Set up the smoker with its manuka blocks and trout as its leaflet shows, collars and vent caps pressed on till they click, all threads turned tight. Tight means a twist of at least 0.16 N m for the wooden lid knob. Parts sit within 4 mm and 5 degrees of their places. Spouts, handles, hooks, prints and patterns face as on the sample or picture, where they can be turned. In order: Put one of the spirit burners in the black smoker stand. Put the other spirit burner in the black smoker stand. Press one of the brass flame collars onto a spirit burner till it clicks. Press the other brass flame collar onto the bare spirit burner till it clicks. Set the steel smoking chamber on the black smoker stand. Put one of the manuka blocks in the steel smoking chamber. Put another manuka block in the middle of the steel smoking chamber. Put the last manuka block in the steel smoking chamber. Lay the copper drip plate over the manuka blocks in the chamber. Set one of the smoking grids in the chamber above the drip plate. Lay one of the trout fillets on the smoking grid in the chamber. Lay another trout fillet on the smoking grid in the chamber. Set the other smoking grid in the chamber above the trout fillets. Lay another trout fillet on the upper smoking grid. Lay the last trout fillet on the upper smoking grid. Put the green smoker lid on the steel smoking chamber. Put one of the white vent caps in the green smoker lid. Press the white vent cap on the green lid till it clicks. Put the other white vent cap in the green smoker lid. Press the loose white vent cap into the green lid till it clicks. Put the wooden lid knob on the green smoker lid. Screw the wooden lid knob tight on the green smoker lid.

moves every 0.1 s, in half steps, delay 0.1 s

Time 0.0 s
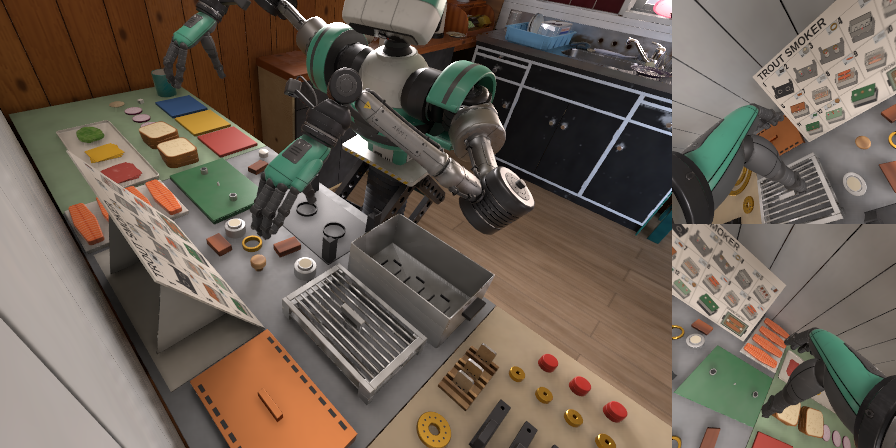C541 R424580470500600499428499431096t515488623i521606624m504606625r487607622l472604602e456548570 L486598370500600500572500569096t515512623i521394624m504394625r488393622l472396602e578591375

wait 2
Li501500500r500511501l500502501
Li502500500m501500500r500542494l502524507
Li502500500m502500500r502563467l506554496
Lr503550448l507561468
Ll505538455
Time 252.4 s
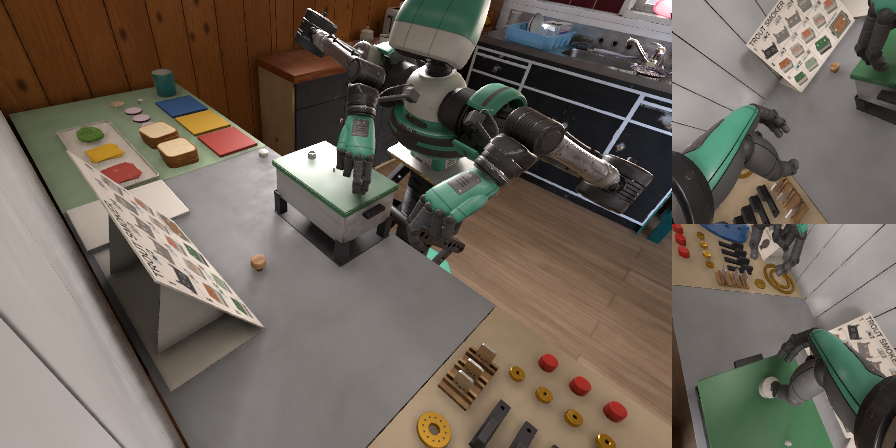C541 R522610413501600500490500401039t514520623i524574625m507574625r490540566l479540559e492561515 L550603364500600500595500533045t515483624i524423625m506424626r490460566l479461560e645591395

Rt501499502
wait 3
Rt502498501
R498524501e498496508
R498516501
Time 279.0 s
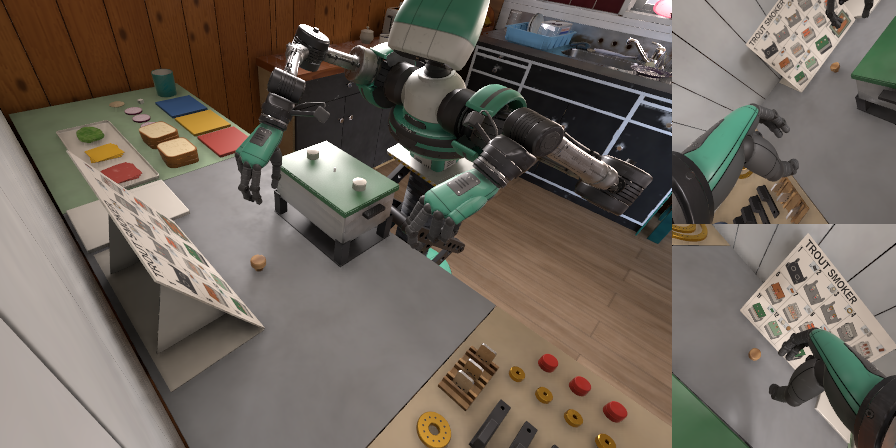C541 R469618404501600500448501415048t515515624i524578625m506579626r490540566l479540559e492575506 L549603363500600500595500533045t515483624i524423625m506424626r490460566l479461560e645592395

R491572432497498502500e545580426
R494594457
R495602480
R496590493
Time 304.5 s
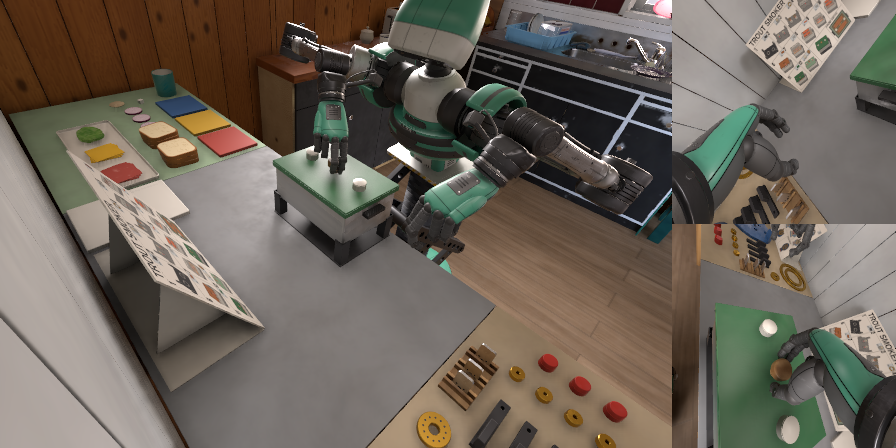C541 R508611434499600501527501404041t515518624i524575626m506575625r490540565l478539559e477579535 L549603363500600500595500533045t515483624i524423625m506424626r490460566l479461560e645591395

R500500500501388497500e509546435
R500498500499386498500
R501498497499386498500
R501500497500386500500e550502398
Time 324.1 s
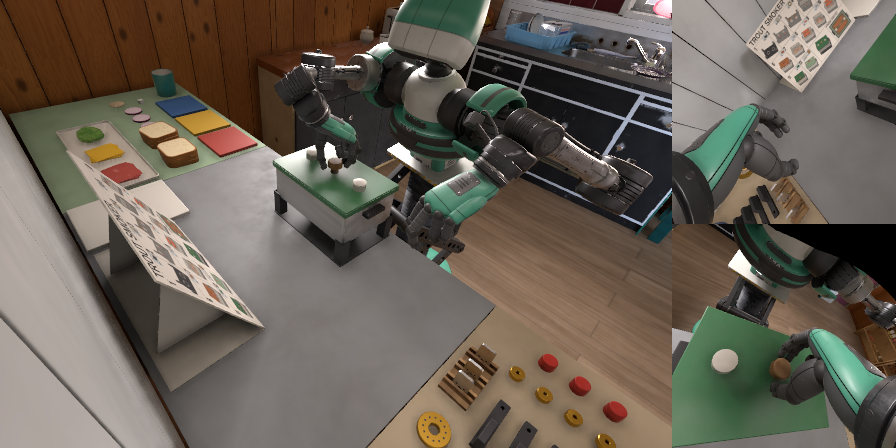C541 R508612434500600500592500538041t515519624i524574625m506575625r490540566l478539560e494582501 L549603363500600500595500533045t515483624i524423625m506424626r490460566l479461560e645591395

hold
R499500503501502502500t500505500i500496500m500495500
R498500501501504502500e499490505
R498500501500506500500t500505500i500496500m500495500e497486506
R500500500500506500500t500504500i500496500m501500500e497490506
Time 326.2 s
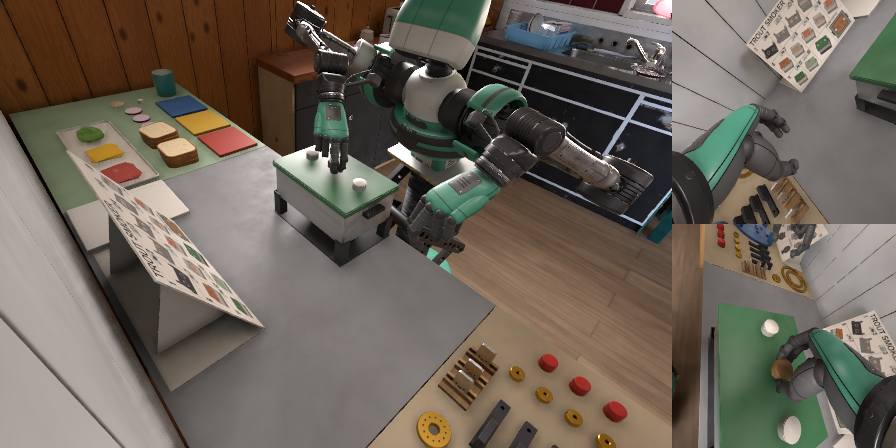C541 R509612435500600500509500400026t511527624i525567625m506569625r490542557l478541551e482561540 L550603363500600500595500533045t515483624i524423625m506424626r490460566l479461560e645592395

hold
hold
R495502499501488502500t506520494i498491498m500491497
R493500500501472502500t501505499i499498499m500498499
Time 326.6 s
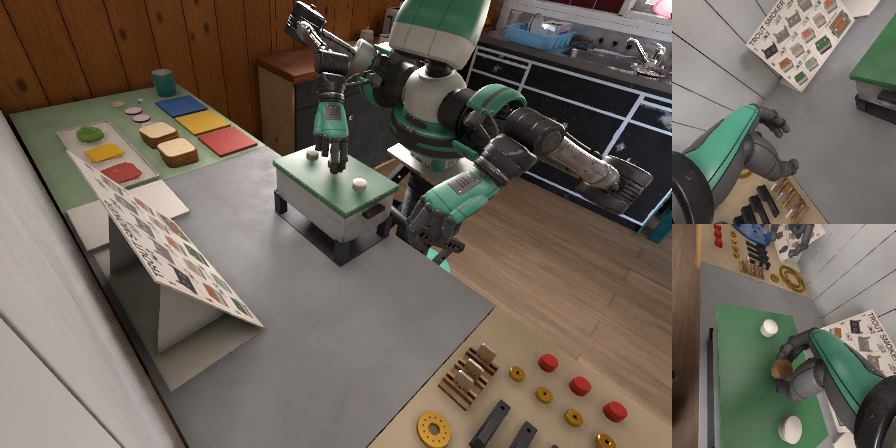C541 R509612435500600499509499400027t511527624i525567625m506569625r490542556l478542551e482562540 L550603363500600500595500533045t515483624i524423625m506424626r490460566l479461560e645592395

R495500499503452501500t499499500i500501500m500501500e484538488
R496500498502440499500t498499500i500501500m500502500
R499500498500456500500t498498500i500501500m500502500
Rt499498500i500501500m500503500
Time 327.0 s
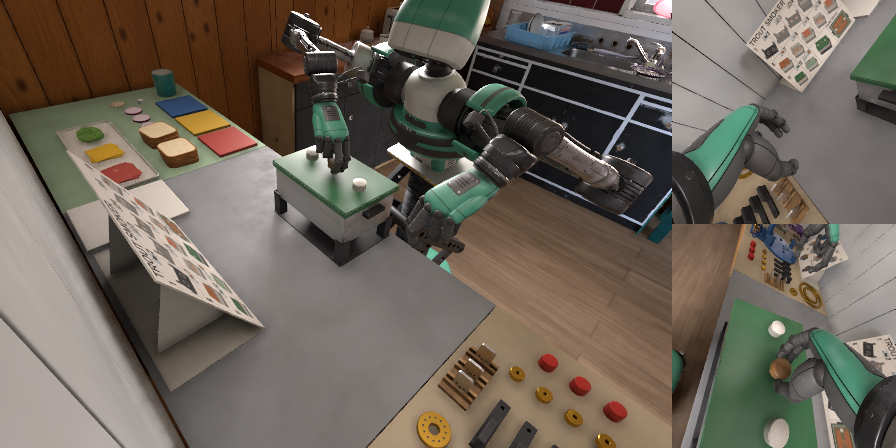C541 R508612434500600500544500410032t511524624i525570625m506571625r490542556l478542551e479570537 L549603363500600500595500533045t515483624i524423625m506424626r490460566l479461560e645591395

Rt501494500i500505500m500505500r500499502l500499502
R501498502500500500500t502495500i499505500m500503500r500497503l500499503
Rt503497500i499503500r500498506l501497504
Rm501500500l501499505
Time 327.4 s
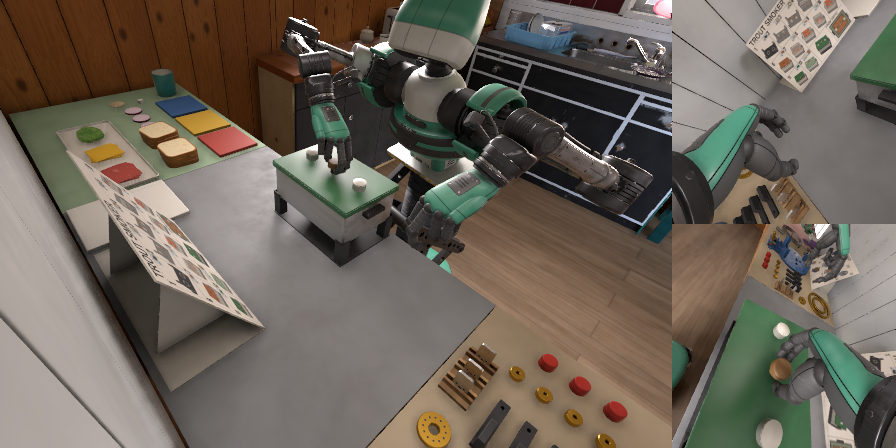C541 R508612435499600500545500411041t513519624i525575625m506575625r490540558l478540553e479570537 L549603363500600500595500533045t515483624i524423625m506424626r490460566l479461560e645591395

Rr500500503
R500500500t501500500r500500502l501499503
Rt501502500i499498500m500498500r500500504l500500503
R500498500499502498500t501504500i499495500m500496500
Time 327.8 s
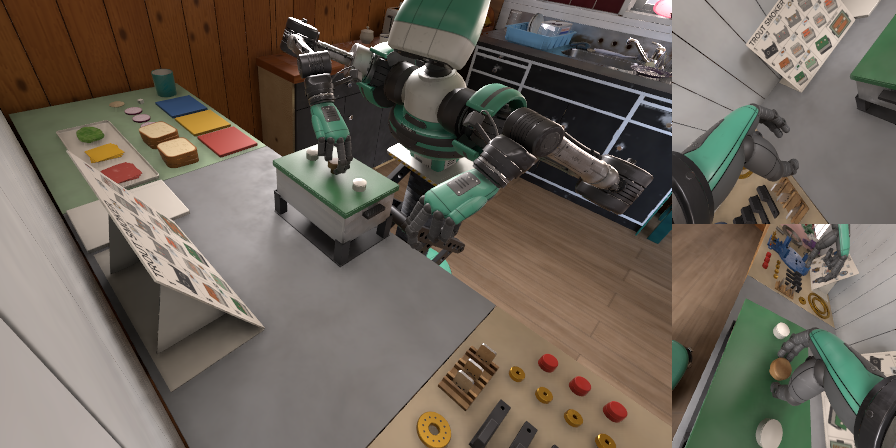C541 R508612435499600500545500411041t514519624i524575625m507575625r490540563l479539558e479571537 L549603363500600500595500533045t515483624i524423625m506424626r490460566l479461560e645591395

R501496502499504498500m500496500
R501498502502506499500t500504500i500496500m500496500
R501500502502506499500i500496500m500496500
R501500502500506500500t500503500i500501500m500496500
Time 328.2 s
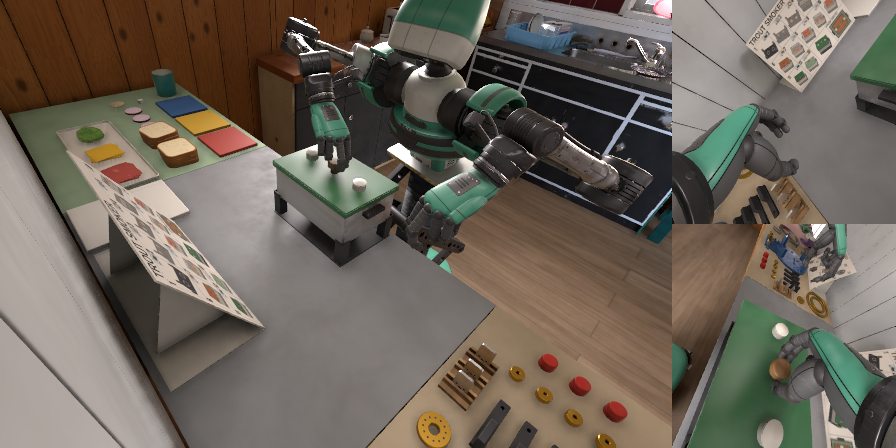C541 R508612435500600500542500409032t515523624i524570625m506570625r490540566l478539560e479570537 L549603363500600500595500533045t515483624i524423625m506424626r490460566l479461560e645591395

R499500503500508500500t500500501i500501500m500501500
R498502501500516500500t502514497i499492498m500493498r500500499l501500499e507480508
R498502501500524500500t503529490i498483496m499485494r500500497l501500497
R500502500498532501500t503529489
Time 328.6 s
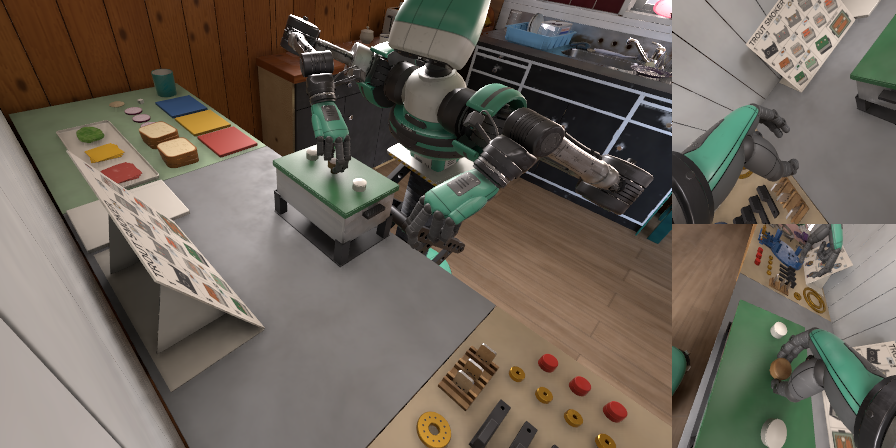C541 R508612435501600500533500406029t515526624i524570625m507569625r490540565l479539559e480567539 L549603363500600500595500533045t515483624i524423625m506424626r490460566l479461560e645591395

R500502500500540500500t504530488i498483495m499484494r500500497l501500497
R498502501501558502500t507534486i497482494m500483493r500500497l500500498
R497502499501572502500t510537483i497480493m499481492r500500497l500500498
R496502500500552500500t511539482i496480493m499480491r500500497l500500498e530450496
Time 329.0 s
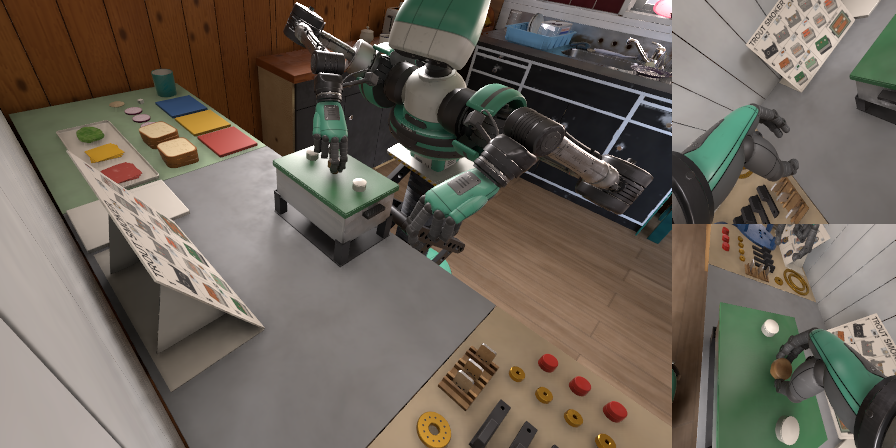C541 R509612435500600500500500400026t510527623i525568625m507569625r490540561l479539555e485557540 L550603363500600500595500533045t515483624i524423625m506424626r490460566l479461560e645591395

R496502500500522500500t513539482r500500497l500501498
Rl500501498
hold
Rt515539481i496480493r500501498l500501498
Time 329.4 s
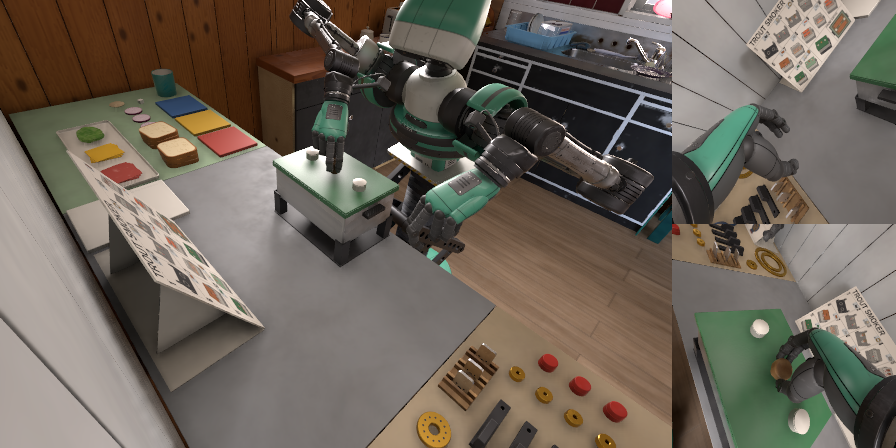C541 R509612435501600499485499401026t509527623i525567625m506569625r491540558l479540553e487554540 L550603363500600500595500533045t515483624i524423625m506424626r490460566l479461560e645591395

hold
Rt512531488i497485495m499484494r500501499
R496500500500490500500t504511498i499495499m500494499r500500501l500500501
R496498500500474500500t500499500i500501500m500501500r500499501
R496498500502452499500t499499500m500501500r500499501l500499501
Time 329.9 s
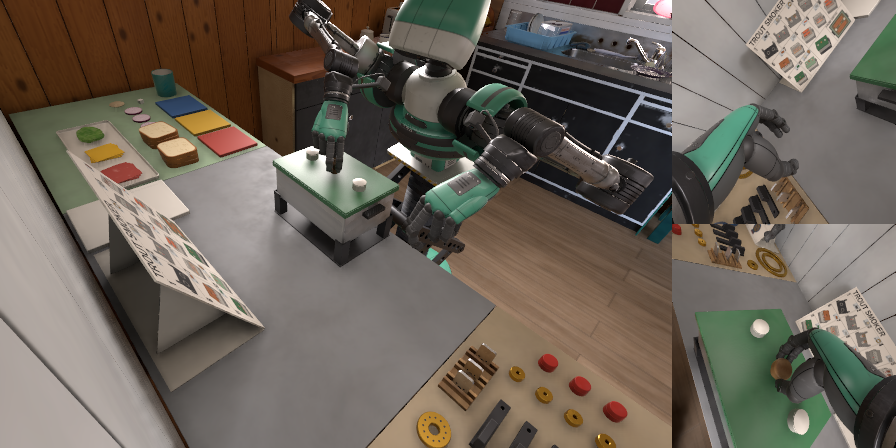C541 R509612435500600499493499400028t510526624i526569625m506569625r491540558l478541552e485557541 L550603363500600500595500533045t515483624i524423625m506424626r490460566l479461560e645591395

R498498501500440500500t498499500i499501500m500502500
R500498500500458500500t499498500i500501500m500502500
R500498500500484500500t501494500i500505500m500506500r500500501l501500501
R503498501t504493500i499507500r500500502l501499502
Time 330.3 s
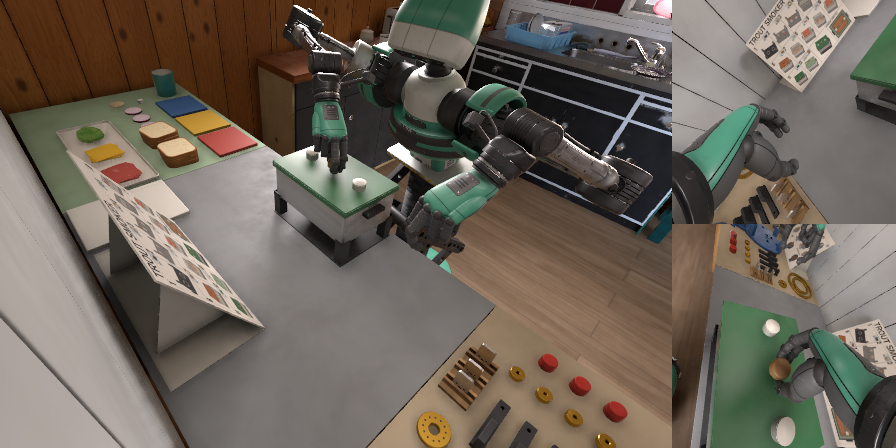C541 R508612435500600500521500402032t509524624i525571625m506572625r491540558l478540553e481564540 L549603363500600500595500533045t515483624i524423625m506424626r490460566l479461560e645591395

Rt505495500i499505500m500503500r499501505l501498503
Ri499500500m500499500r500500504l500499505
Rt502500500m500499500
Rr500500502
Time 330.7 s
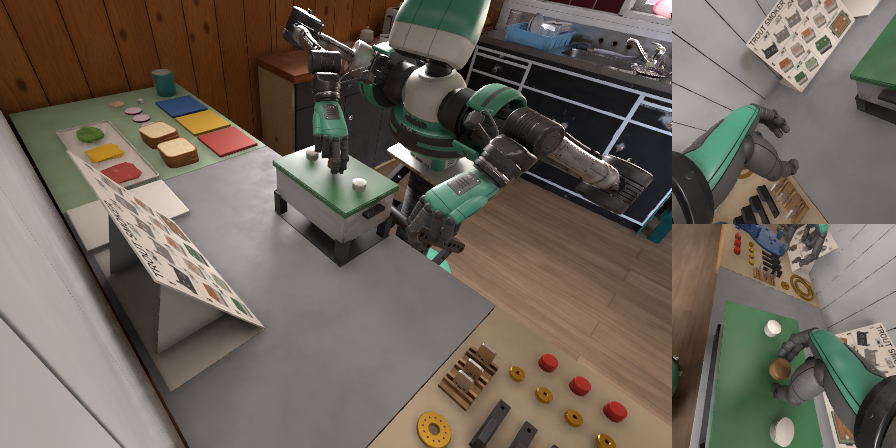C541 R508611435500600500521500402042t514518624i524576625m506575625r490540563l479539557e481564540 L549603363500600500595500533045t515483624i524423625m506424626r490460566l479461560e645591395

Rt501501500r500500502l500500502
Rt501502500i500498500m500498500r499500503
R500500500t501504500i500495500m500496500
R500500500500504500500m500496500
R500500500500506500500t500503500i500495500m500496500
